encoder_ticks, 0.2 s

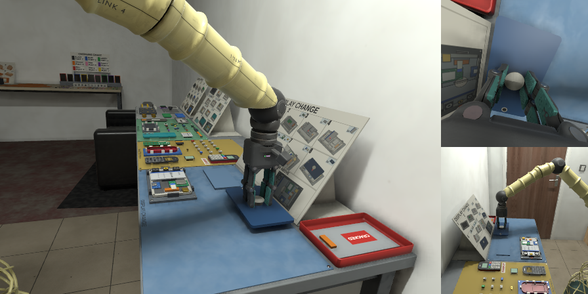R joints 132 13 29 82 -34 -61 116, 860 -120 44, 0 0 -100, -100 -7 0, 35. Torso joints 434. Base. Camera 613 -692 354, 23 93 -29, 97 -23 5
3552,2195,2380,2979,1662,1349,3365,35,434,0,0,2048

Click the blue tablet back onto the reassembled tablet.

3580,2192,2394,3009,1664,1344,3391,27,434,0,0,2048
